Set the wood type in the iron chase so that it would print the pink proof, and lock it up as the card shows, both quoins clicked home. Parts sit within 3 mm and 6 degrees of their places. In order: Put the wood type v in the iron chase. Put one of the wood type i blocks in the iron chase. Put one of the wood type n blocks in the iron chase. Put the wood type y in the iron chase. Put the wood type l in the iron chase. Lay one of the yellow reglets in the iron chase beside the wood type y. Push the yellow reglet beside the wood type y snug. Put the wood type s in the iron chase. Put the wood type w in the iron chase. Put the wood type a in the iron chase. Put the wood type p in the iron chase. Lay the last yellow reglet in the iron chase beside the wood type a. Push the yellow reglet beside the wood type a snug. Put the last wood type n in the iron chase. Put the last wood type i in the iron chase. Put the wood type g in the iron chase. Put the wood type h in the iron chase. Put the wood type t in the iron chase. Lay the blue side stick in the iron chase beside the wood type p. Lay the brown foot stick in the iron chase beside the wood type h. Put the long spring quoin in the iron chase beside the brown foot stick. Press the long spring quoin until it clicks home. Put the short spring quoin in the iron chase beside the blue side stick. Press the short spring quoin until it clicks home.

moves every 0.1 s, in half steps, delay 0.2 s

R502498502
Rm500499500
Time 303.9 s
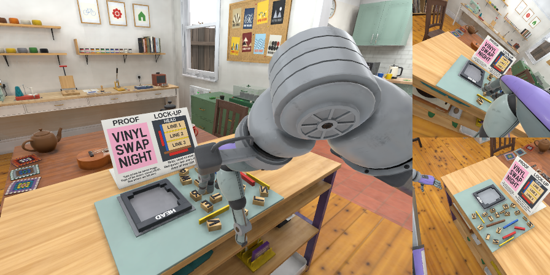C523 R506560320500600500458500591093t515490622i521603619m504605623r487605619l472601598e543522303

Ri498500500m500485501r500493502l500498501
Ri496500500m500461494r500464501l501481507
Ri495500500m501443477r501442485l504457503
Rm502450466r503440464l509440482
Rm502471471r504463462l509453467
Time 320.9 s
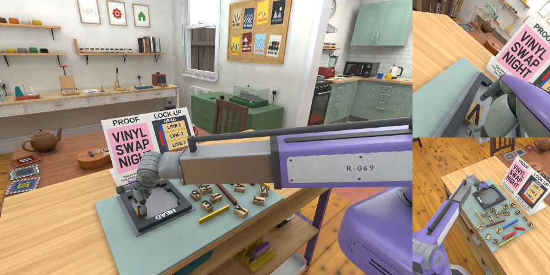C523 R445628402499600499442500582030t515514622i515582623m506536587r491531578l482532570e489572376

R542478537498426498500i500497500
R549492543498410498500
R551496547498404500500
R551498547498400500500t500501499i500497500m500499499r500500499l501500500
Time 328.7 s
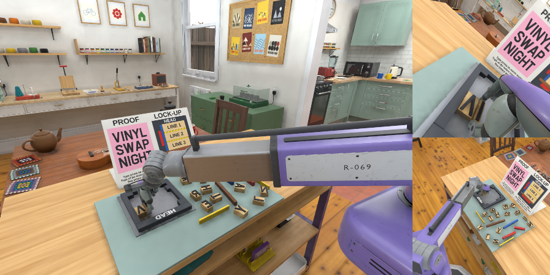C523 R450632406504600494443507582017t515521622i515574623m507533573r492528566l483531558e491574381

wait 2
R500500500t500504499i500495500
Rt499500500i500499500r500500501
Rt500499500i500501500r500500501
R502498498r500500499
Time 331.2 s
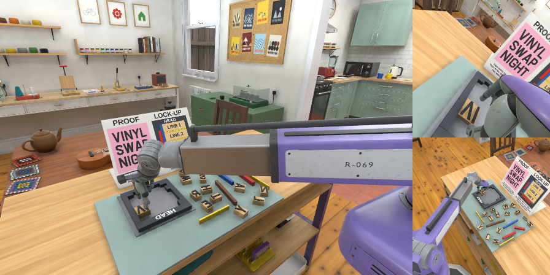C523 R447622401504600493443508582029t515514622i515580623m507536586r491531578l482533570e488566376

B466537500
B463541501
B462542501
B461543500
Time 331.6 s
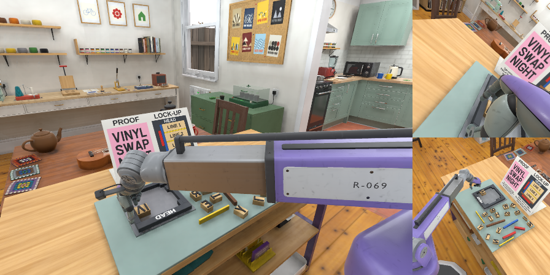C523 R440622383504600493443508582029t515514622i515580623m507536586r491531578l482533570e481566358

B463540500
B464539500
B468535500
B472531500
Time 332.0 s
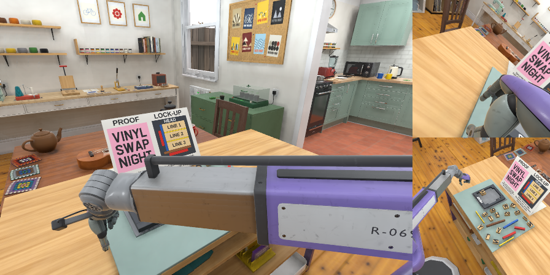C523 R431622360504600494443507582029t515514622i515580623m507536586r491531578l482533570e472566336

B477525501
B482519501
B489512500
hold
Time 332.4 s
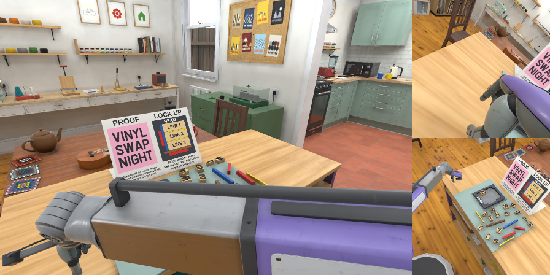C523 R424622343504600494443507582029t515514622i515580623m507536586r491531578l482533570e465566319

hold
hold
hold
hold
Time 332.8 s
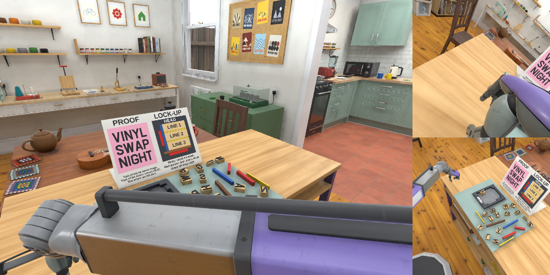C523 R422622339504600494443507582029t515514622i515580623m507536586r491531578l482533570e463566315

R525498514500504500500
R550498531500508500500
R579498551502512502500
R598498564502514502500
